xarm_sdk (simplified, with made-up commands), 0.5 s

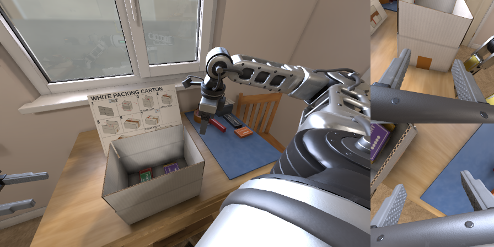R 325 -353 236, 13 -6 -99, 51 -85 11, 79. L 456 126 199, -34 -90 -26, -93 36 0, 60. Base. Head -42 38. Camera 104 -58 514, 59 -53 -62, -67 -74 0
right.set_servo_cartesian([324.9, -353.1, 235.7, 173.4, -4.7, 31.6])
right.set_gripper_position(612)
left.set_servo_cartesian([456.5, 125.6, 199.4, 179.9, -74.7, -110.7])
left.set_gripper_position(465)
base.move(0.0, 0.0, 0.0)
head.move(-41.9, 38.0)

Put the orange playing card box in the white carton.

right.set_servo_cartesian([315.3, -410.7, 218.2, 173.7, -8.2, -6.7])
right.set_gripper_position(643)
left.set_servo_cartesian([456.3, 125.4, 199.5, 179.9, -74.7, -110.7])
